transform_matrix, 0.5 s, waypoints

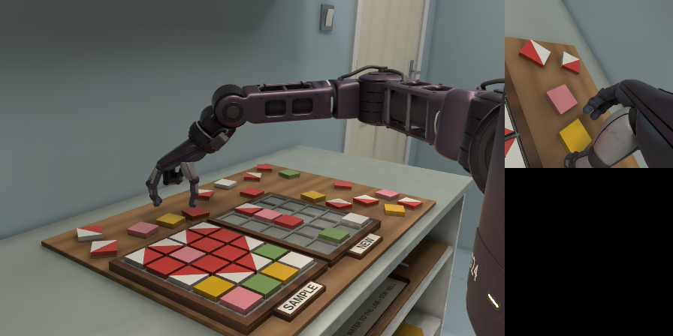R 541 -373 63, 0 -1 -100, 99 11 0, 51, tips 12 7 105, 20 71 106, 6 71 106, -8 33 55, -18 33 50. Base. Camera 260 401 360, 17 -95 -27, -98 -19 4
matrix: -0.111 0.994 0.001 0.541 0.994 0.111 -0.006 -0.373 -0.006 0.001 -1.000 0.063; gripper: 0.051; thumb: 0.012 0.007 0.105; index: 0.020 0.071 0.106; middle: 0.006 0.071 0.106; ring: -0.008 0.033 0.055; little: -0.018 0.033 0.050
base: 0.000 0.000 0.000

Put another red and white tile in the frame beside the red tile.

matrix: 0.492 0.871 0.000 0.617 0.871 -0.492 0.001 -0.324 0.001 -0.001 -1.000 0.062; ring: -0.008 0.034 0.055
